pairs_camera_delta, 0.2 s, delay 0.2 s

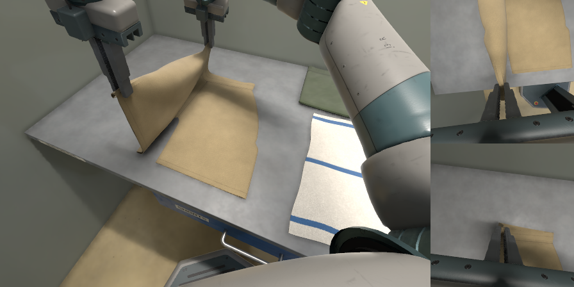R -22 -373 728, 3 32 95, 92 35 -15, 8. L -194 -115 412, -9 57 82, 92 37 -16, 11. Base. Head -14 53. Camera 1286, 0 -60 -80

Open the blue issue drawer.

R: position x=-11 y=-2 z=+2 rotation rx=+0.3 ry=-0.2 rz=-0.3 grip=-2 | L: position x=-8 y=-1 z=+1 rotation rx=+0.0 ry=-0.3 rz=-0.4 grip=-3 | base forward=-2 left=-1 turn_left=-0.2 | head pan=+0.1 tilt=-0.1
